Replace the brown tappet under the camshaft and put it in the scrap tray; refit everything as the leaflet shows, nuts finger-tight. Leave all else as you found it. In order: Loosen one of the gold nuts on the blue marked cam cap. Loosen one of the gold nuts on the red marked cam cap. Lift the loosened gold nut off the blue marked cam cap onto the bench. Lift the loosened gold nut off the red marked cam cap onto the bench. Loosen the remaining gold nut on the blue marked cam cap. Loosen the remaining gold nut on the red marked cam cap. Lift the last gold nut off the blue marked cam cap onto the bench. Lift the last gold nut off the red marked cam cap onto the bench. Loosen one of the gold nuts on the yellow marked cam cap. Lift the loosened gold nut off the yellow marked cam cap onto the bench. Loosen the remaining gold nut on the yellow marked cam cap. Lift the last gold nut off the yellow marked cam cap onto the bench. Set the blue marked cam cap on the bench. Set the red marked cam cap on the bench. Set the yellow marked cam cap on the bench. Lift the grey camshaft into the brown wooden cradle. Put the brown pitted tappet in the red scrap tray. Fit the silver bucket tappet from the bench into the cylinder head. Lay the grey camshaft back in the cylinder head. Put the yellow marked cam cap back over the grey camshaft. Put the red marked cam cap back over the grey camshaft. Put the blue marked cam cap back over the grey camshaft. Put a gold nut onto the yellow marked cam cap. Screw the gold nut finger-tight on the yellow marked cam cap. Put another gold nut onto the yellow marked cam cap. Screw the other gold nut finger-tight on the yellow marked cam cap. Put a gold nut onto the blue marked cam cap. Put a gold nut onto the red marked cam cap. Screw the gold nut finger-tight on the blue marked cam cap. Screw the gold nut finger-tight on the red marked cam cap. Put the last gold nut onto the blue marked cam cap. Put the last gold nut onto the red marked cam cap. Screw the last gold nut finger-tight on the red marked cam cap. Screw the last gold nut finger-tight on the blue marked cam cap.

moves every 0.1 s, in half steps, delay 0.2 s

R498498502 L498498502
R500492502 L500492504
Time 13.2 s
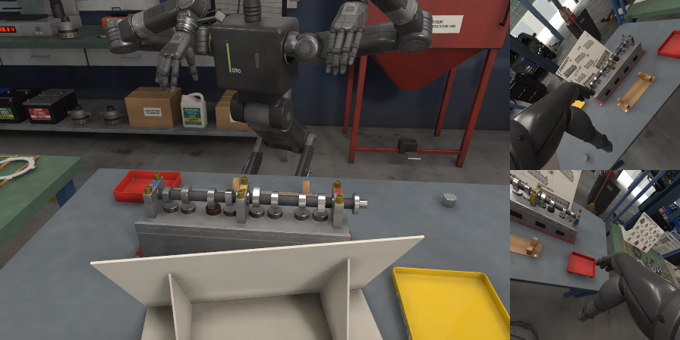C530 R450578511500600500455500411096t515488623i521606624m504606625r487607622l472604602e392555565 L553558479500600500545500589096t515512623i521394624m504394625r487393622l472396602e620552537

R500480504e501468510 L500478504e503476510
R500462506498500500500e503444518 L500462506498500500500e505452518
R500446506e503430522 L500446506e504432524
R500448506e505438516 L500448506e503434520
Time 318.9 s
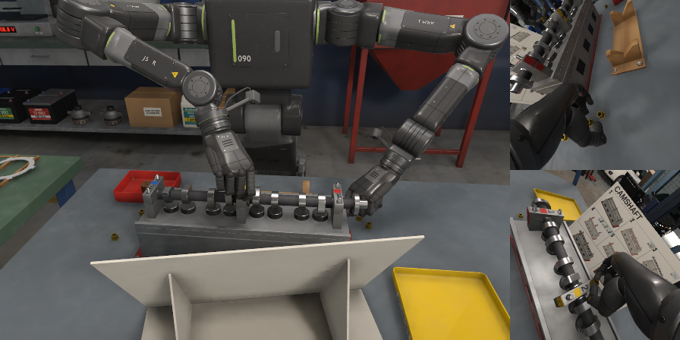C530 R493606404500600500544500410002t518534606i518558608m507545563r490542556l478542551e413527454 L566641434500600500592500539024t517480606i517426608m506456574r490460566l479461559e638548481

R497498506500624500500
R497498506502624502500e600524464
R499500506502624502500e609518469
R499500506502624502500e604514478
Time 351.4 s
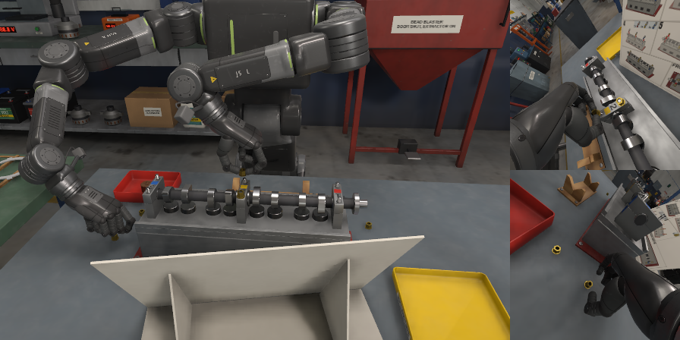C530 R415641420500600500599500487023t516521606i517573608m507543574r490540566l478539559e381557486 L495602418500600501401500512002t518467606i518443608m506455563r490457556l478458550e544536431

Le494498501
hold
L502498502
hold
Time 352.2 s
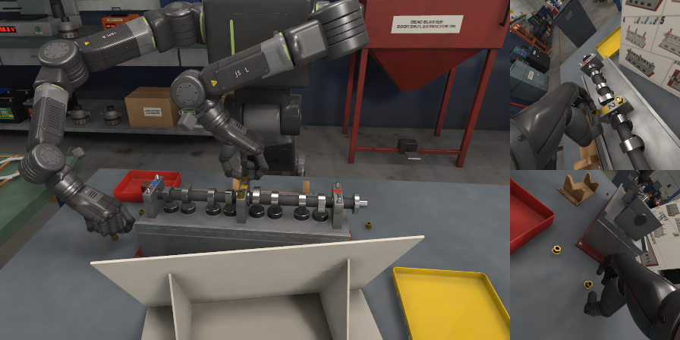C530 R415641420500600500599500487023t516521606i517573608m507543574r490540566l478539559e381557486 L496605418500600500401500512002t518466606i518443608m506455563r490457556l478458550e542531432

Le496492503
hold
hold
hold
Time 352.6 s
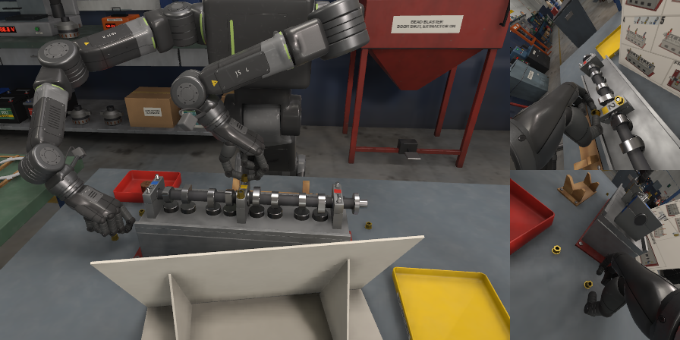C530 R415641420501600500599499487023t516521606i517573608m507543574r490540566l478539559e381557486 L496605418500600500401500512002t517466606i518443608m506455563r490457556l478458550e542530432

hold
hold
Le489482506
Le483466510
L502498502500512500500
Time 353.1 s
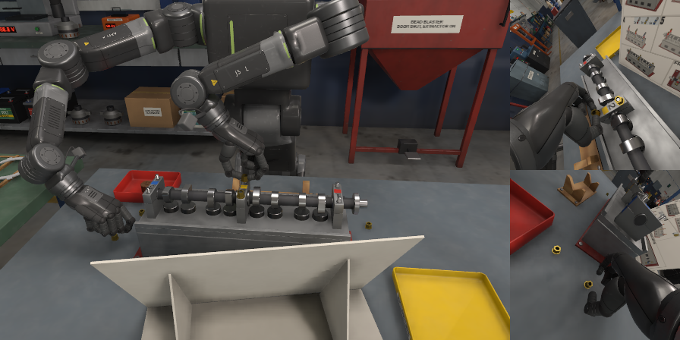C530 R415641420500600500599500487023t516521606i517573608m507543574r490540566l478539559e381557486 L496605418500600500401500512002t517466606i518443608m506455563r490457556l478458550e542530432

L504500501500534500500e514504496
L504502499500564500500e533520487
L506502499500594502500
L504500497500614502500e555482492
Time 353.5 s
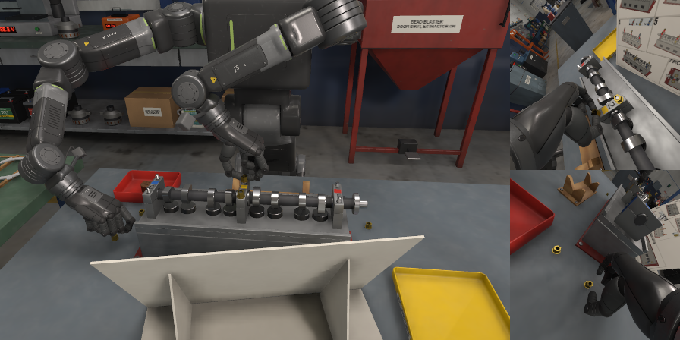C530 R415641420501600500599499487023t516521606i517573608m507543574r490540566l478539559e381557486 L496605418500600500402500517002t517467607i518443608m506455563r490457556l478458550e541526433

L504500497500622500500
L504500497500622500500
L502500498500622500500e596488497
L502500498500624502500
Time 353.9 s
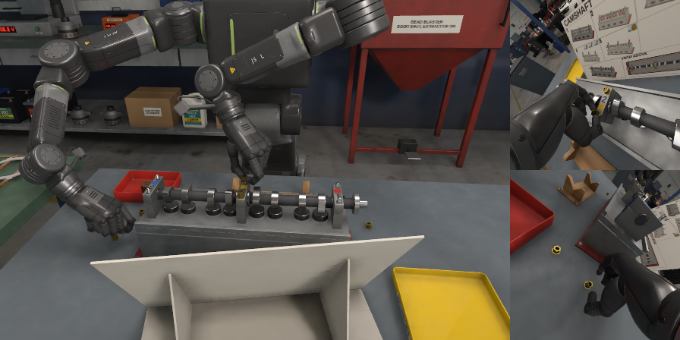C530 R415641420500600500599500487023t516521606i517573608m507543574r490540566l478539559e381557486 L496605418500600500440500580002t517467607i519443608m506455563r490457556l478458550e552524431

L500500498500624502500
L500500500500620502500
L500500500500620500500e588484520
L500500502500606500500
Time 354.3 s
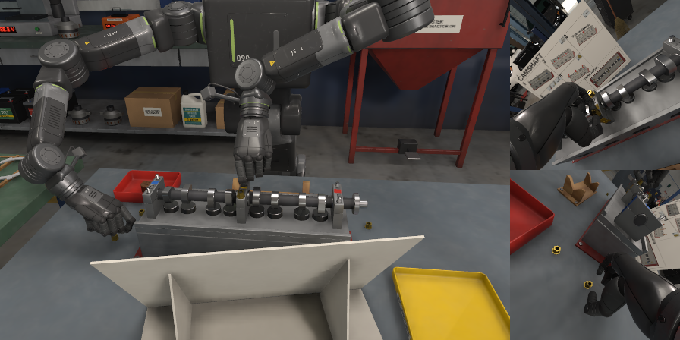C530 R415641419500600500599500487023t516521606i517573608m507543574r490540566l478539559e381556486 L496605417500600500519500598002t518467607i519443608m506455563r490457556l478458550e572522431

L500500502500574502500
L502500502500546502500e503478508
L503500504500534502500
L503500504500530500500
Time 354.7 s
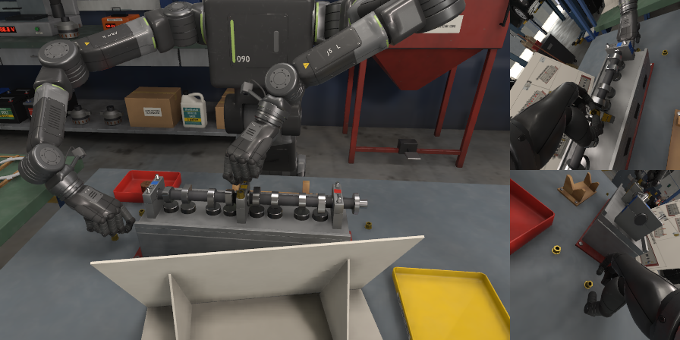C530 R415641420501600500599500487023t516521606i517573608m507543574r490540566l478539559e381557486 L496605417501600500578500563002t518466606i518443608m506455563r490457556l478458550e584518435

L503500504502530500500
L503500504502530500500
L503500504502530500500e463462507
L502500502500530500500
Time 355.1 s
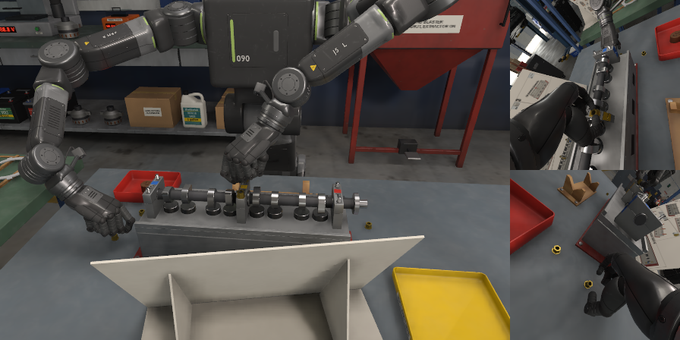C530 R415641419501600500599499487023t516521606i517573608m507543574r490540566l478539559e381557486 L495605417500600500590500544002t517466606i518443608m506455563r490457556l478458550e582513436

L502500502500534500500
L502500502500538502500
L502500502500540502500
L502500502500540500500e533588489
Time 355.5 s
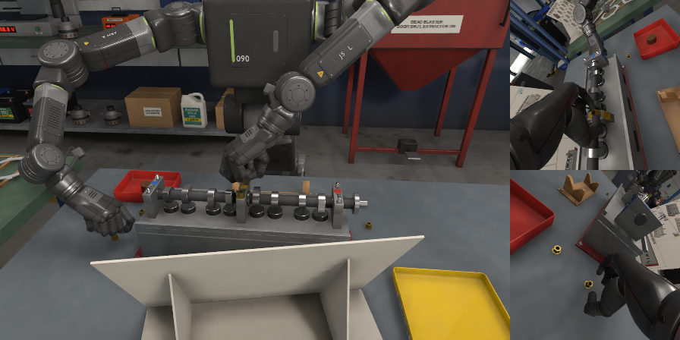C530 R415641420501600500599499487023t516521606i517573608m507543574r490540566l478539559e381556486 L495605417500600500597500524002t517466606i518443608m506455563r490457556l478458550e580511436

L503500504500540498500
L503500504500548500500
L503500504500570500500e482564488
L501500504500592500500
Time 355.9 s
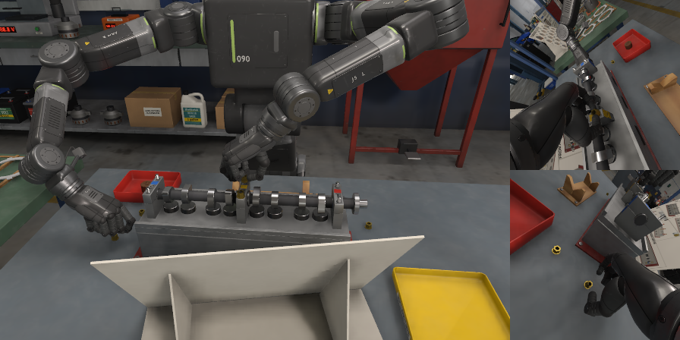C530 R415641420500600500599500487023t516521606i517573608m507543574r490540566l478539559e381557486 L495605417500600500600500497002t517466606i518443608m506455563r490457556l478458550e588528434

L501500506500610500500e427548480
L501500506500616500500
L503500506500622500500
L503500506500622500500e382512490
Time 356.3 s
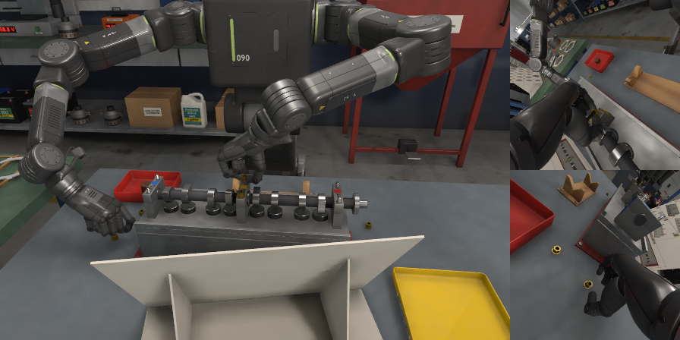C530 R415641419500600500599500487023t516521606i517573608m507543574r490540566l478539559e381556486 L494606417500600500582500443002t517466606i518443608m506455563r490457556l478458550e581540431

L505500505500624498500
L505500505498622498500e390494505
L505500505498622498500
L507500505498618498500e421482513
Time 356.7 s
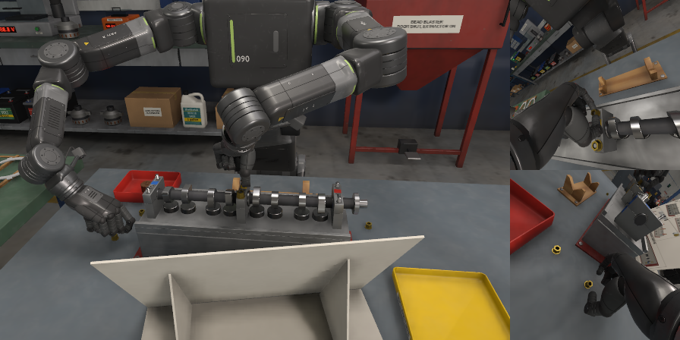C530 R415641420501600500599499487023t516521606i517573608m507543574r490540566l478539559e381557486 L494606418499600501514501401002t517466606i518443608m506455563r490457556l478458550e560543429

L505498503498582498500
L504498501498536498500
hold
hold
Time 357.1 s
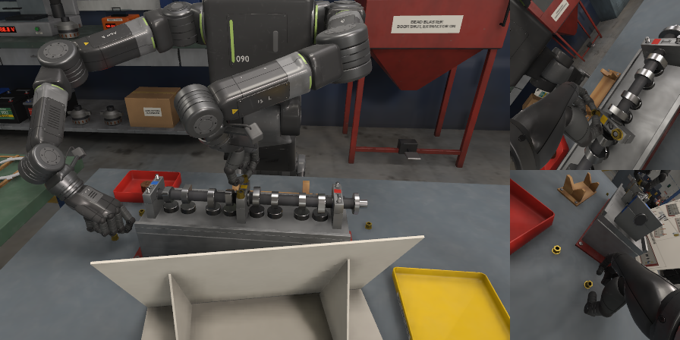C530 R415641419501600500599499487023t516521606i517573608m507543574r490540566l478539559e381556486 L495606419500600501443501418002t517467607i518443608m506455563r490457556l478458550e545541430

hold
L502498502498498498500t501496498i501505497
L504498499498492500500t500499500i500501500
L502498500498472500500t500501500i500499500
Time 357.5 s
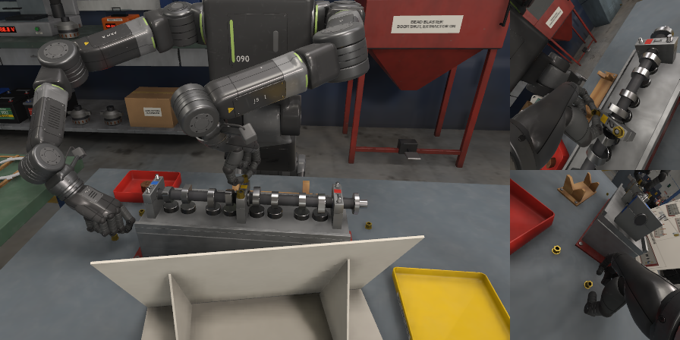C530 R415641419500600500599500487023t516521606i517573608m507543574r490540566l478539559e381556486 L495606419500600501440501420002t517467607i518443608m506455563r490457556l478458550e544541430

L502500500498448500500t500502500i500498500
L502500500498418500500t500503500i500498500e545510492
L502500498498394500500t500503500i499497500
L502498498500382500500t500505500i499496500e592504493
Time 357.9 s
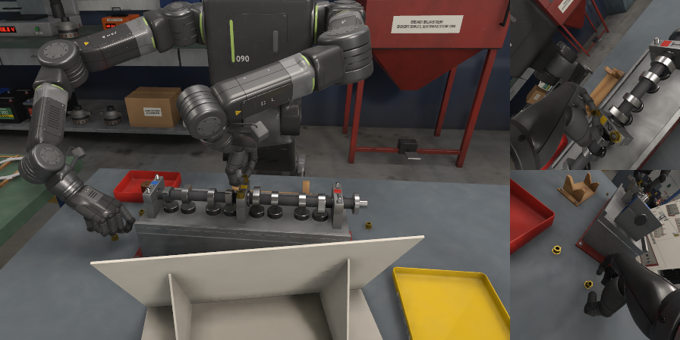C530 R415641420501600500599499487023t516521606i517573608m507543574r490540566l478539559e381556486 L495606418501600500461500408005t517468607i518441608m506455563r490457556l478458550e547542430

L502496498500376502500t500503500
L502496498500376502500t500500499i500497500m500501504r500502503l500502503e616492504
L502496498500378502500t500498500m500501507r500503504l500501503
L504496499498378502500m500502508r500502507l501502506e607472518
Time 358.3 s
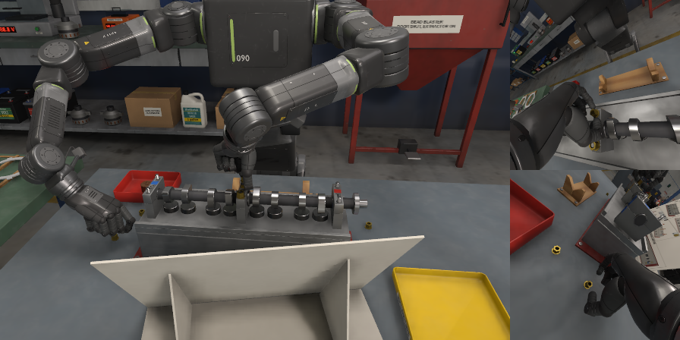C530 R415641419500600500599500487023t516521606i517573608m507543574r490540566l478539559e381556486 L495606417501600500539500408011t517473607i518437608m506455563r490457556l478458550e563543429

L504496499498380502500m500500506r500501505l501501503
Re501500496 L502496502498394502500m500500504r500501503l501502503e565442519
L502496502498414502500m500499503r500500502l501501503e530422516
L502496500498424502500r500500502e496402513
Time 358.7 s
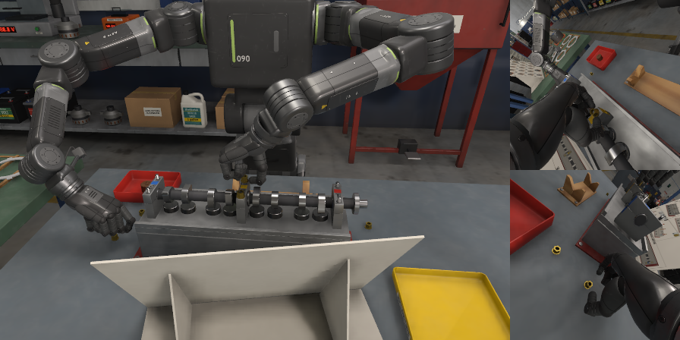C530 R415641420500600500599500487023t516521606i517573608m507543574r490540566l478539559e381557486 L495606417501600501594499466009t517471607i518436608m506457572r490460563l479460556e584538432

L502496500500438502500r500500502l500500502
L502496502500452502500r500500502l500500501
L504496501500462500500l500500501
L505498503500466500500e448422515
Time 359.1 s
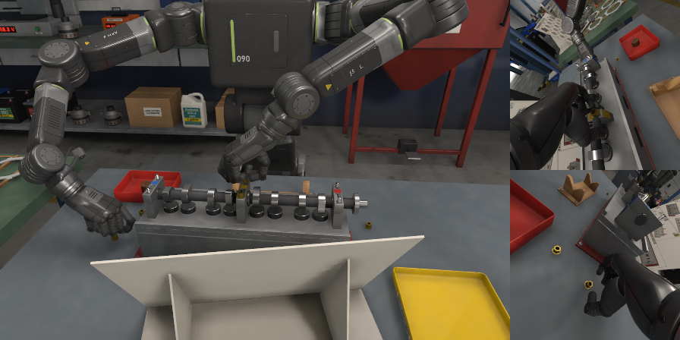C530 R415641420501600500599500487023t516521606i517573608m507543574r490540566l478539559e381556486 L495606417500600501599500513009t517471607i518436608m506456574r490460565l479461559e586521435

L505498503500468500500e465458509
L503498506500466500500
L504498501500464500500
L504500499500450500500
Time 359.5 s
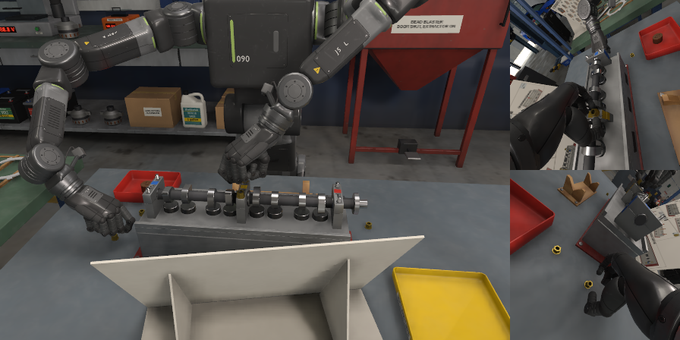C530 R415641420501600500599499487023t516521606i517573608m507543574r490540566l478539559e381556486 L495606417500600500594499535009t517471607i518436608m506456574r490460566l479461559e578508437

L504498499500428500500
L502496502498406500500e489552481
L502496502498390500500e451536479
L501496504498382500500e416520479
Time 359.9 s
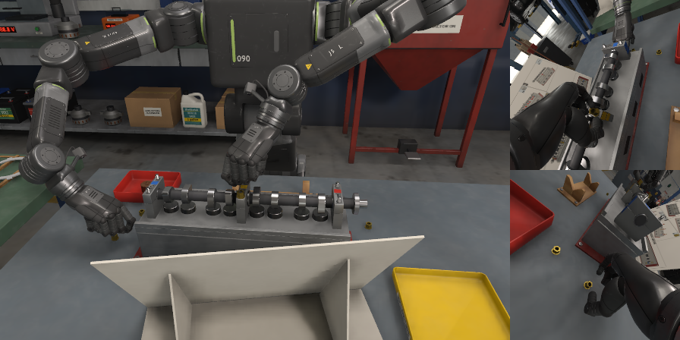C530 R415641419500600500599500487023t516521606i517573608m507543574r490540566l478539559e381556486 L496606417500600501572499569009t517471607i518436608m506456574r490460566l479461559e583518435

L503498504498380500500
L503500506498378498500e393520486
L503498508500378498500
L503498508502376498500e397522500
